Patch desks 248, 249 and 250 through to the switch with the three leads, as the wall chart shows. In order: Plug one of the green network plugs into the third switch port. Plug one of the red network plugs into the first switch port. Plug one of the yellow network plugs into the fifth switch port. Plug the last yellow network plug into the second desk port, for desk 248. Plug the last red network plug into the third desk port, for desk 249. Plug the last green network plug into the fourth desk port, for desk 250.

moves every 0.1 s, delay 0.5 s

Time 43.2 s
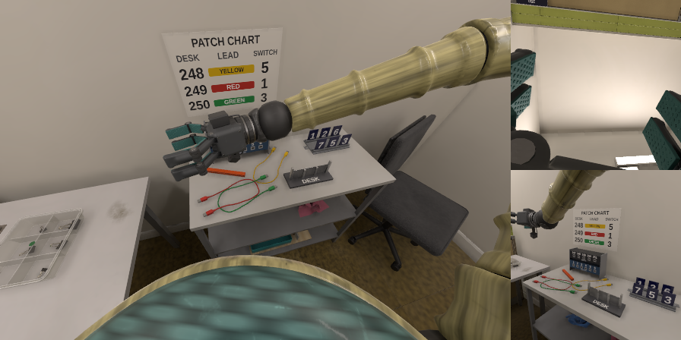C548 R459559312409507460538480410112e621509319

hold
R502503504501501498500
R507509510503502495477
R511515516506505488500e500476480
R513519519511507480464e496461469
R514519521514509476500e486447459
R513518521516509474500e473439454
R513519521517508473477e460435451
R514520523518508472500e447435448
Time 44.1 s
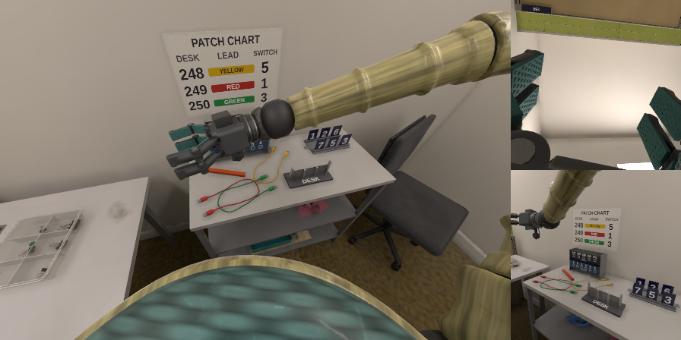C548 R461562315408513462535481408092e622507317

R516522525519507472483e433437445
R519523528520506472500e421442445
R521526530519503474500e423457457
R524529534515499478500e436476480
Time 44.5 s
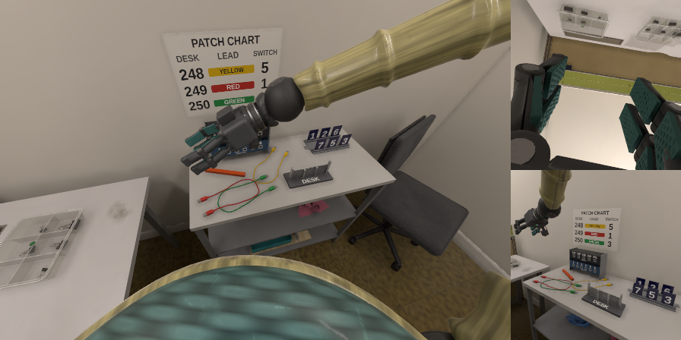C548 R467570324416550480518492402063e617488302

R526532538512495482500
R527532539510494483500
R526534536509493483500
R524535534507492483500
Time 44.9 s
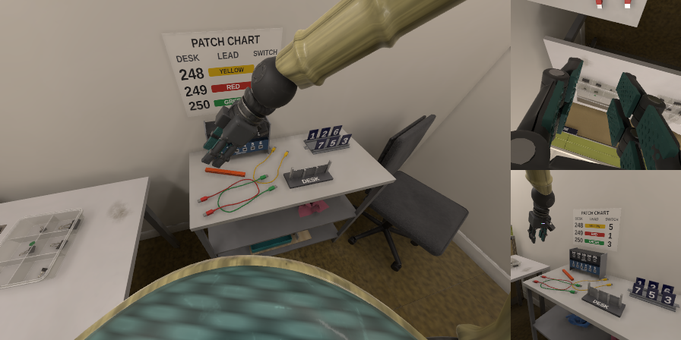C547 R476581338444583508511517402038e585460278

R523539532503491483500
R521543529499491481500
R518546524496492478500e440521531
R514549519495494475500e437528534
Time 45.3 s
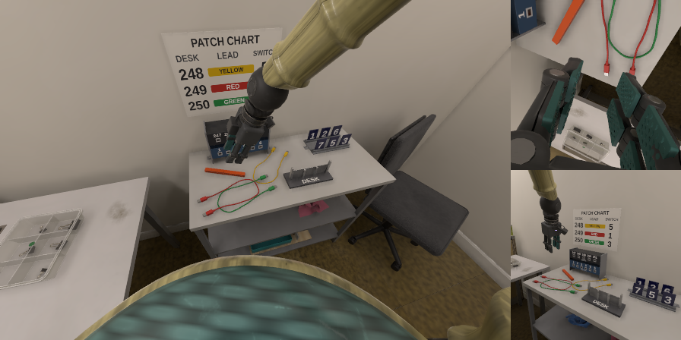C548 R487595353465592518525528407038e565458280

R512550516495496477500e445532536
R510550512496498482500e465534538
R507543508498500489500e485531536
R504532504499500495500e499523528
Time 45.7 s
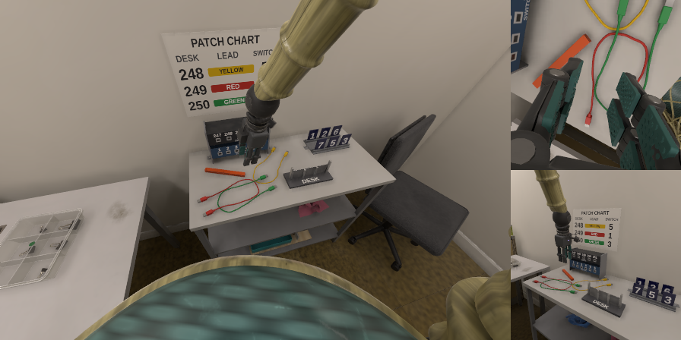C548 R496612366489598514543518412038e544464292

R502520501e503514518
R500509500e502506508
hold
hold
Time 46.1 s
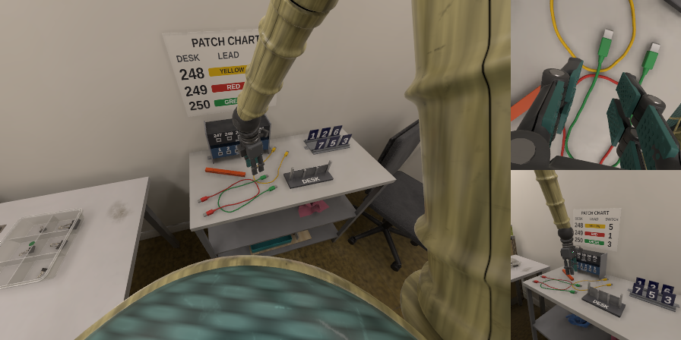C548 R501632372514599508548501413038e530477308

hold
R506502503500500500496
R513505506500499500486
R520511508
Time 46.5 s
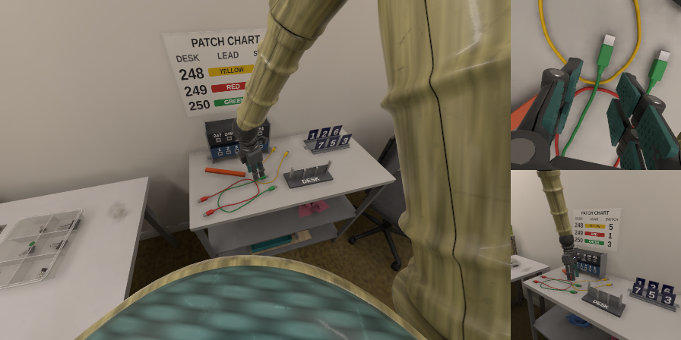C548 R501638372515599508549500413038e531481313

R522517508500499500496
R514521505
R504520502e495512511
R499514500
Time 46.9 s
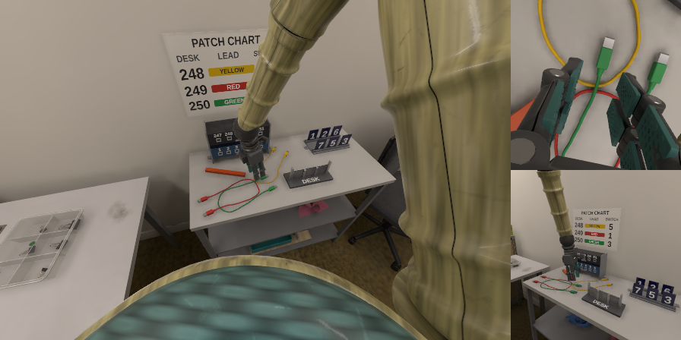C548 R504639374515599508549500413027e532482314

R500507500
R500505500
R500505500
hold
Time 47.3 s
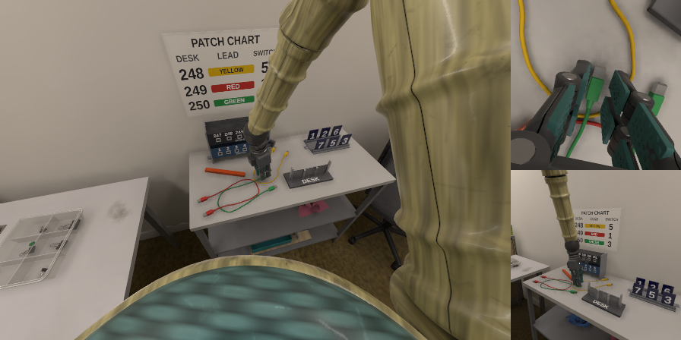C548 R510647376515599508550500413023e533487319

hold
R501502500
R503499501
R505500502
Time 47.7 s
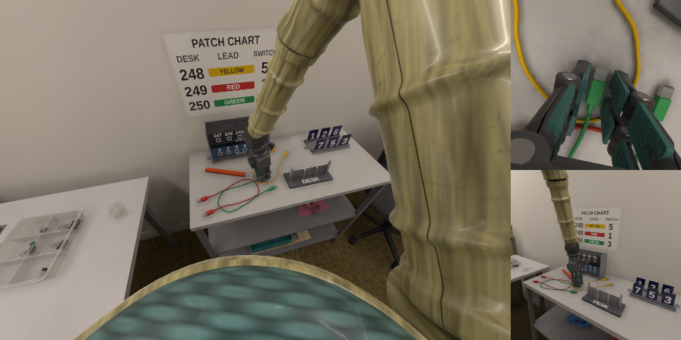C548 R510648376515599508550499413023e533488321

R505501503
R503503502
R501504501
hold
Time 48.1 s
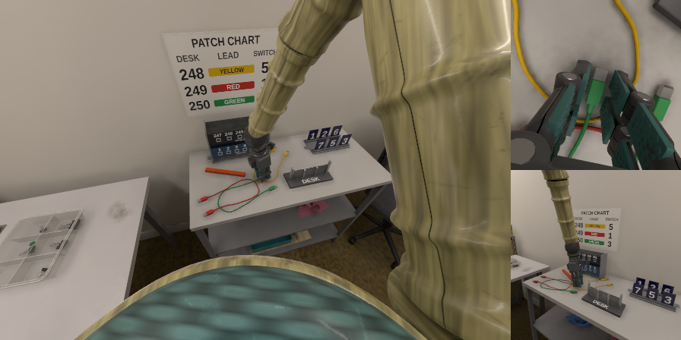C548 R510648376515599508550499413023e534487320

R500502500
hold
hold
R499501498
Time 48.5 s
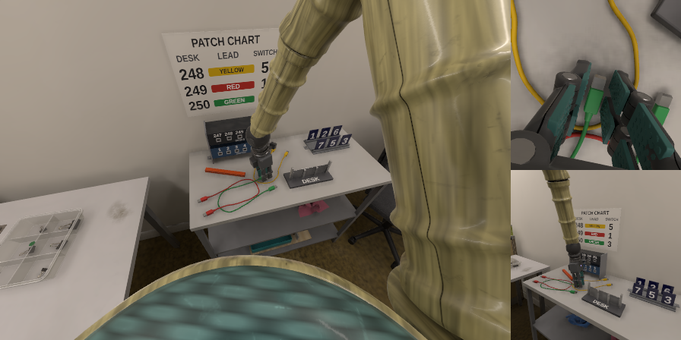C548 R512648377515599508550500413023e533488321

R496499497
R492499494
R488499493
R487500493
R489500493
R492500495
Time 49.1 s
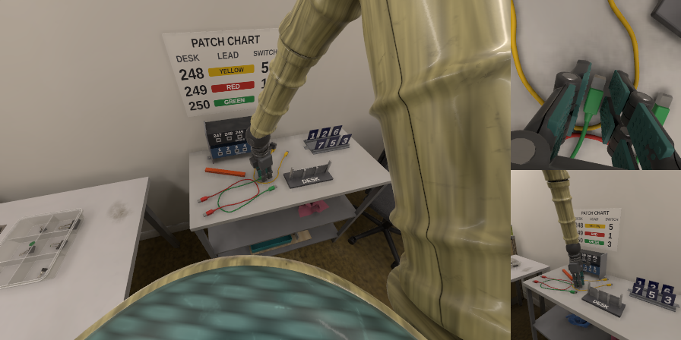C548 R511648377515599508550500413023e533488320

R495501498
hold
R500502500
R500502500500499500477
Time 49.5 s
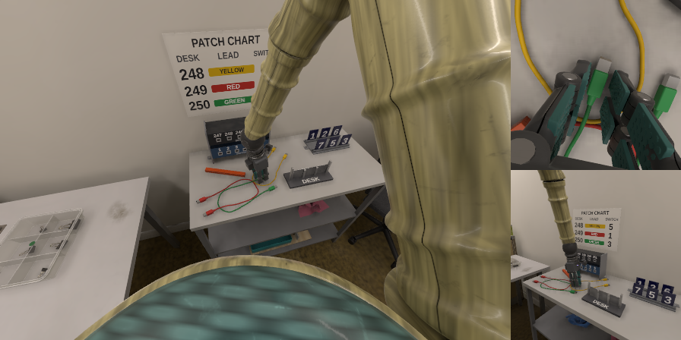C548 R506648374515598508550500413023e528487318

hold
R500502500500500500500
hold
hold
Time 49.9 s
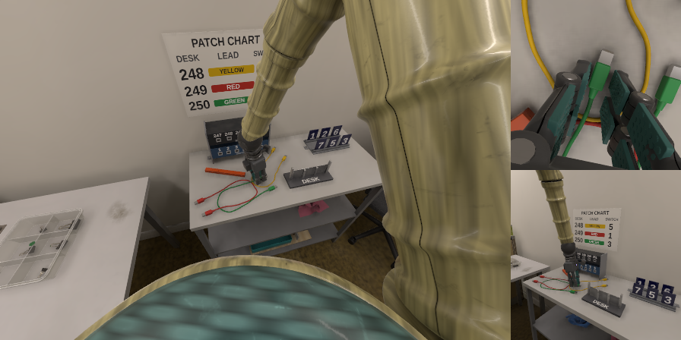C548 R505649373515598508550500413023e527487318

hold
R500493500e506496497
R499484500500499500500e511490493
R499477501500491500500e520487493
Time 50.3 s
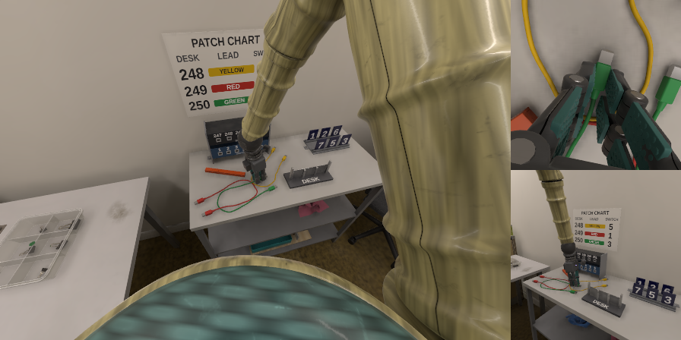C548 R505649373515599509551500414013e527487318

R497476501499482501500e530488495
R496480503498475502500
R496484504499471502500
R494487504500469502500
R492488504500469501500e536502507
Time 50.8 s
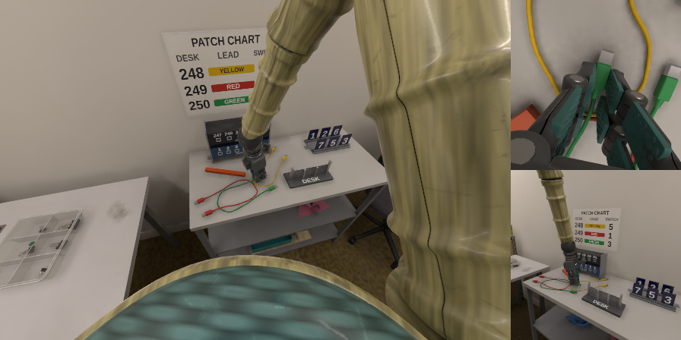C548 R505644373515599509553500415013e532484316

R491490506501469501500
R490492507501469501500
R488494506502469501500
R487496507503470501500e527512510
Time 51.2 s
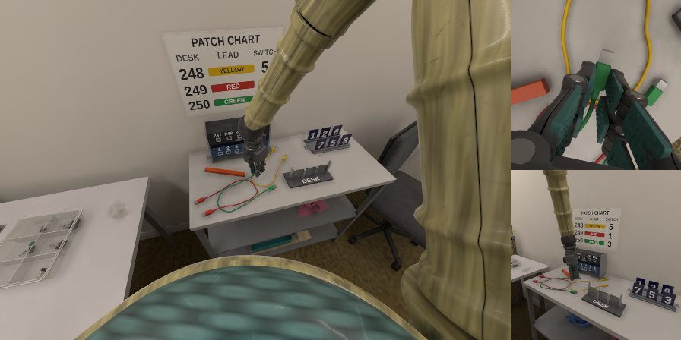C548 R503636374509599511577500437013e543481316

R483498510503472500500
R479500515503476500500
R473504520502485500500
R471507523
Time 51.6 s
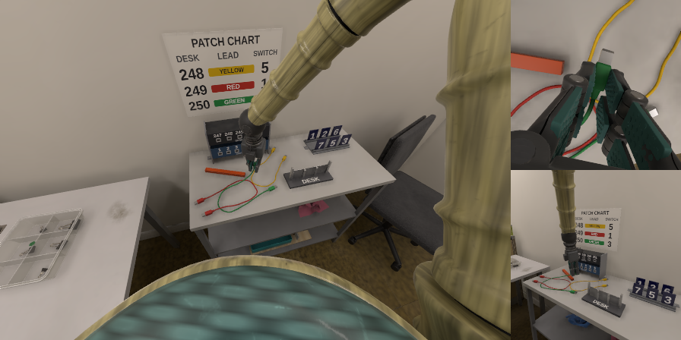C548 R499632377502599515598502479013e557483319

R479509520e488518516
R489510514e494514512
R497506507e497507506
Re499502501
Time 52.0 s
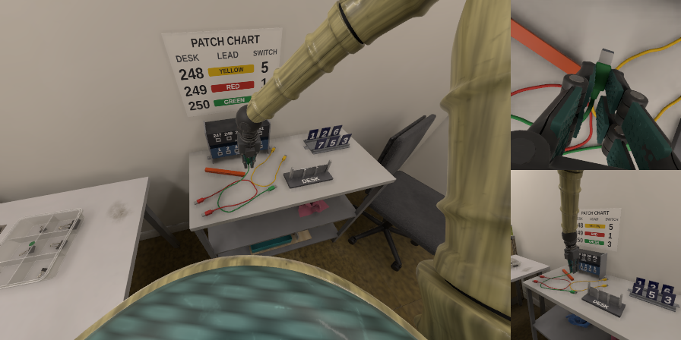C548 R492631381494598518598502521013e565489324

R499499500500500500500
hold
R501500500
hold
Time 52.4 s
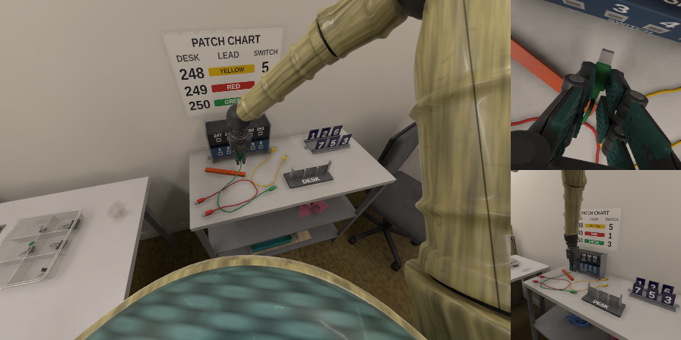C548 R483635390494598518597502526013e560497331

hold
R498500506500499500500
R496501512
R496501513500499500500
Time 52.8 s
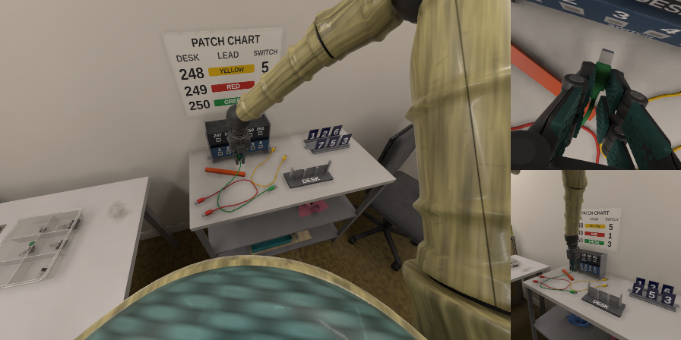C548 R483635390493598518597502526013e561497332

R497500511500499500500
R497500507
R498500506
R498500505
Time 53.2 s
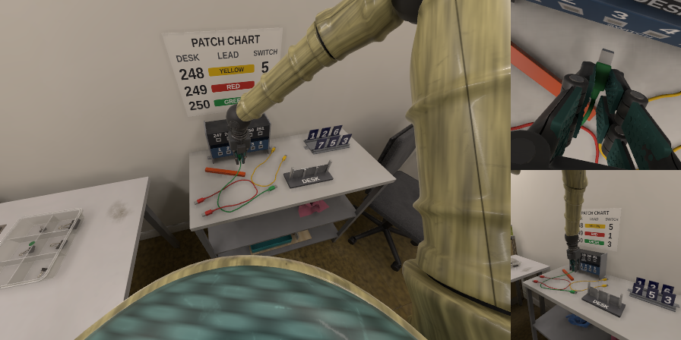C548 R482635391493598518597502526013e561498332

R498499505
R499500503
hold
hold
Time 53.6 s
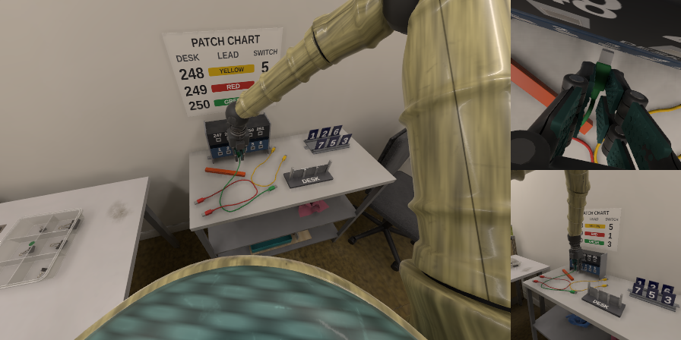C548 R481635396493598518596502527013e560501334

R499500505501500500500
R497500509502500500500
R497500511
R497500512
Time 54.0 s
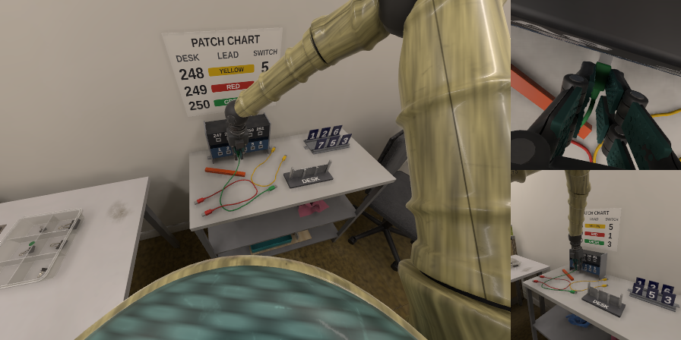C548 R480635397493598518596502527013e560502335

R497500512
hold
R499499506500499500500
R500499502
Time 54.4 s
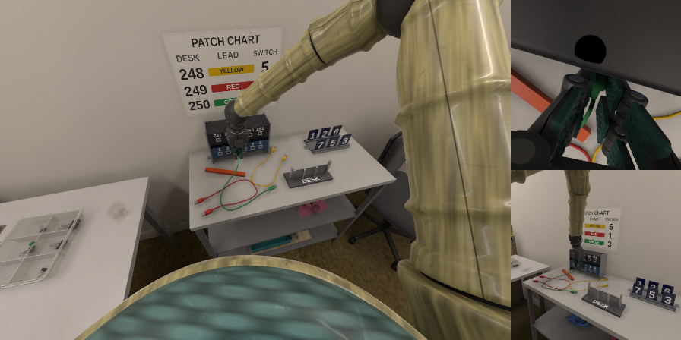C548 R480635399494598518596501527013e559502336

R500499499
R500499497
hold
R500499497
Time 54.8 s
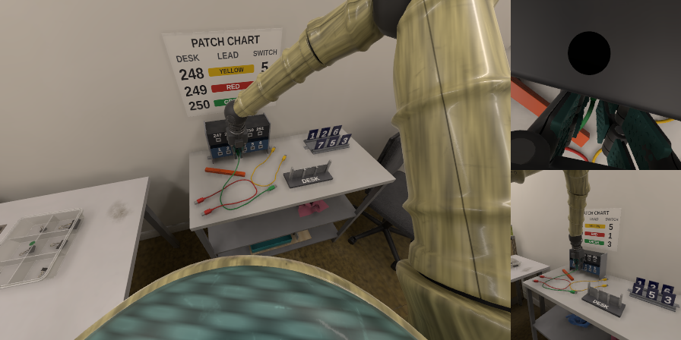C547 R480636400493598520596501527014e558502336

hold
hold
R500499499500500500500
hold
hold
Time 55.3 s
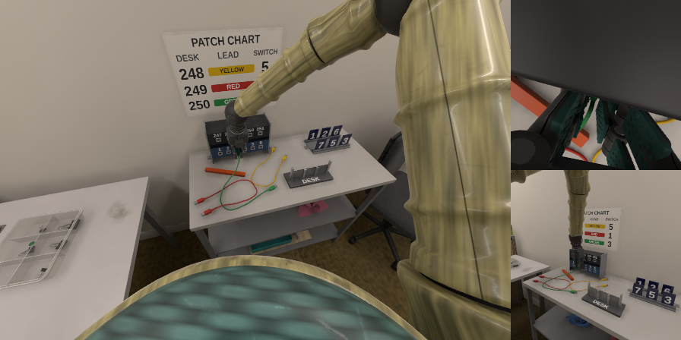C548 R480635400493598520596501528013e559502335

hold
R500499499500500500511
hold
hold
hold
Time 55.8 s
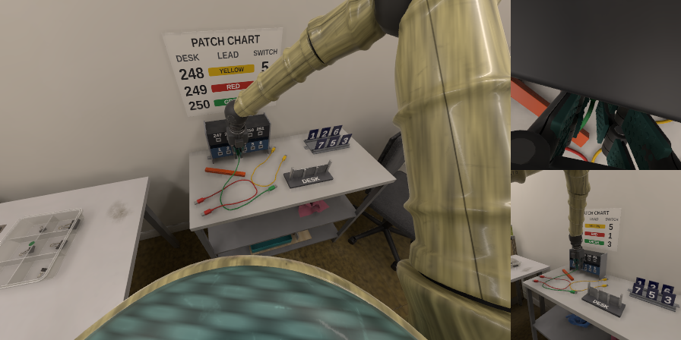C548 R480635400493598520596501528013e559502335

hold
hold
R501491496
R502482490499499500503
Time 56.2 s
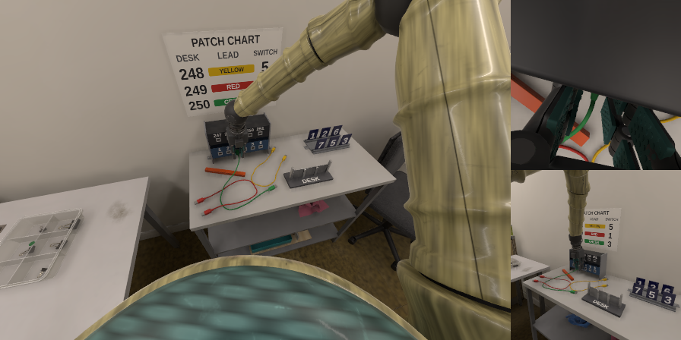C548 R480635400493598520596501527025e559502335

R503477477501497500503
R501479466503494501506e509473478
R494486464506484501500e506477480
R487494469509474500504e499482484
R483499473512469498500e489483484
R482499475513470497503e479480482
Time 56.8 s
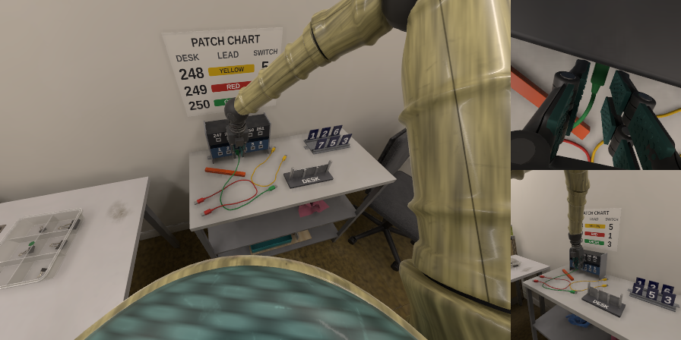C548 R480632398493598519596501528025e560499333

R483498479513474497500
R485498482513477497500e456475471
R485500481511477496500e456480471
R483500478509474493500e483493489
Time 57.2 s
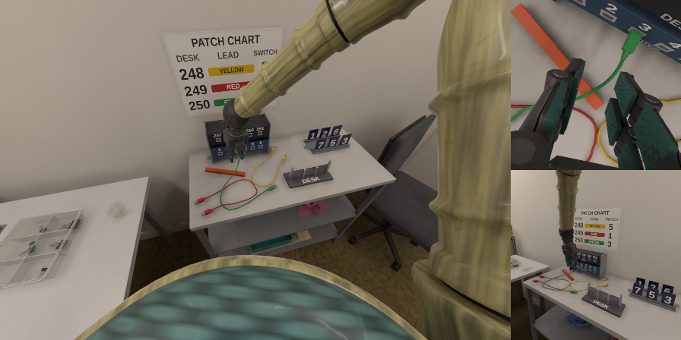C548 R478625384487596526587499549035e561489324

R483500478506473491500e503502503
R487501483500477492500e512507511
R489502486496482492500e520513517
R489502487496483492500e528520525
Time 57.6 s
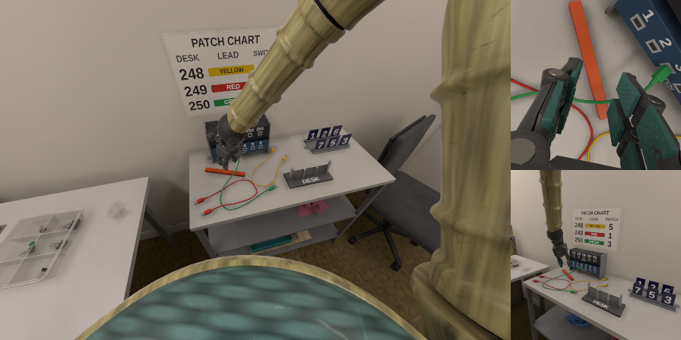C548 R471625373477590538556480580038e543477311

R489504485494480492500e536531534
R488506483492476492500e539541540
R486508481490472492500e534549542
R485510480489470492500e525553541
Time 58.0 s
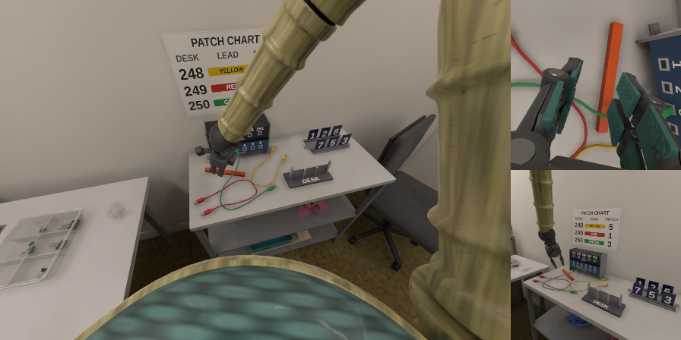C548 R464625365474590536525471592038e544478312

R484516479488473494500
R484524478488478496500
R486525481491486497500
R489522487495494499500
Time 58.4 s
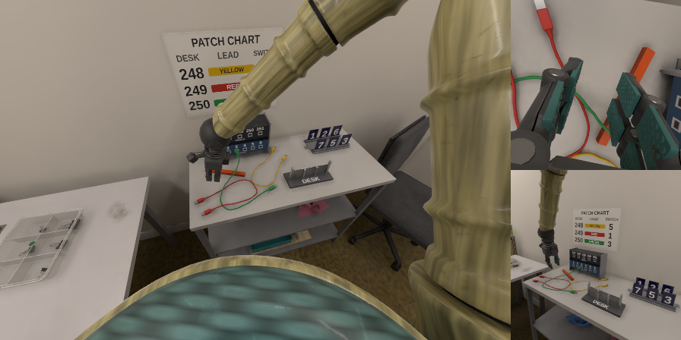C548 R459627358478596518487479597038e561495330

R494515493
hold
hold
R500500500
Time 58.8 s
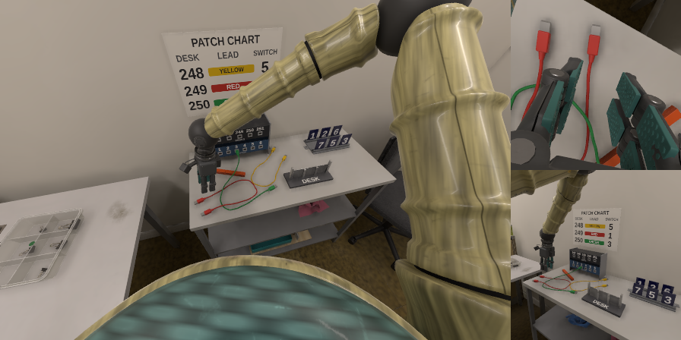C548 R452635348484599494452498588038e561515343

hold
R499504502500498500492
R498511504501495500500
R498516505500495500488e497515507
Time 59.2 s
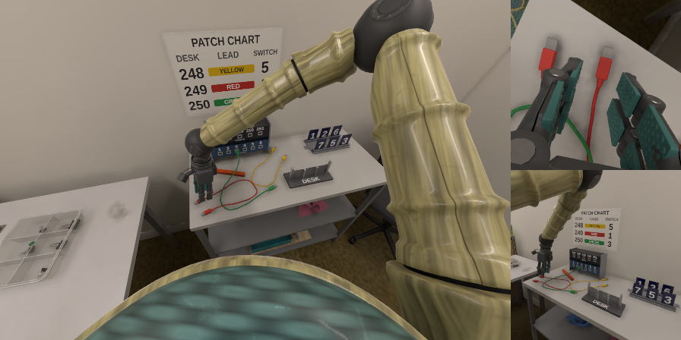C548 R450640346485598491449501586038e559517344

R499516503500497500500e498515507
R500513501
R500508499
R500504499
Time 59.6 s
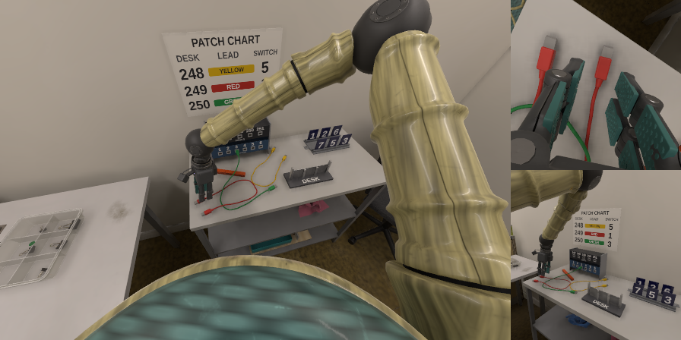C548 R450642347485598490448500585030e559518345

R500502500
hold
hold
R500502500500500500490
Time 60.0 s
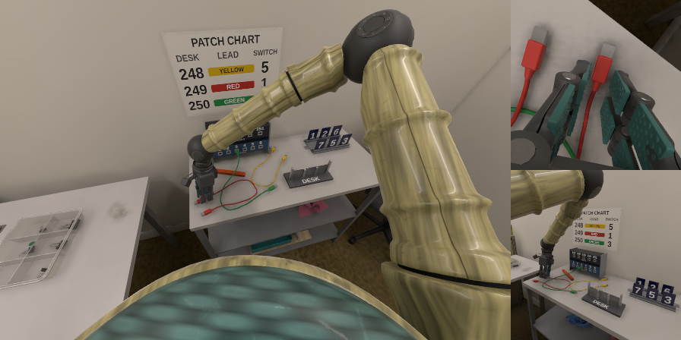C548 R450648347485598490444500583023e557524347

R500502500500500500490
R500502500500500500490
R500502501500500500493
R500502501500501500493
R500502501500501500493
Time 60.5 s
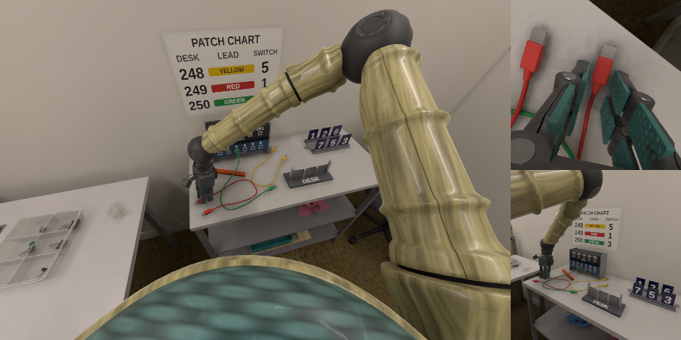C548 R450648347486598490444500583023e557524347

hold
hold
R500492501500500500500
R501483502500501500500
